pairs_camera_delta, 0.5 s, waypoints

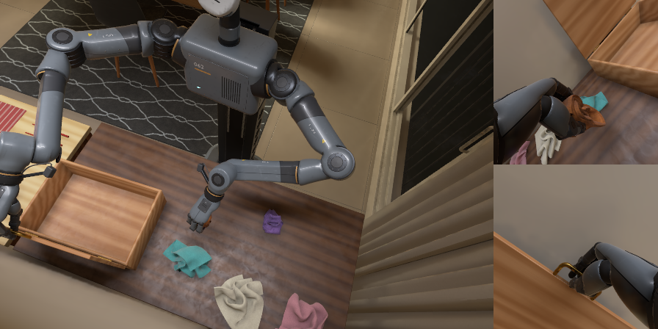R -603 170 789, -17 73 67, -24 62 -74, 0, tips 16 40 123, 24 56 126, 6 47 123, -13 51 121. L -167 189 1090, -9 46 88, 58 -70 43, 26, tips 17 -25 124, 25 -68 125, 6 -69 124, -14 -68 121. Base. Camera 2074, 8 -45 -89

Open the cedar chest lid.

R: position x=-7 y=+23 z=-5 rotation rx=-3.1 ry=-1.2 rz=+0.7 thumb thumb_x=+5 thumb_y=+29 thumb_z=-14 index index_x=-2 index_y=-23 index_z=-10 middle middle_x=+0 middle_y=-6 middle_z=-4 ring ring_x=+0 ring_y=-6 ring_z=-3 | L: position x=-1 y=+2 z=+0 rotation rx=+0.1 ry=+0.0 rz=+0.0 grip=-1 thumb thumb_x=-1 thumb_y=+0 thumb_z=+0 index index_x=+0 index_y=+0 index_z=+0 middle middle_x=+0 middle_y=+0 middle_z=-1 ring ring_x=+0 ring_y=+0 ring_z=+0 | base forward=+0 left=+0 turn_left=+0.0
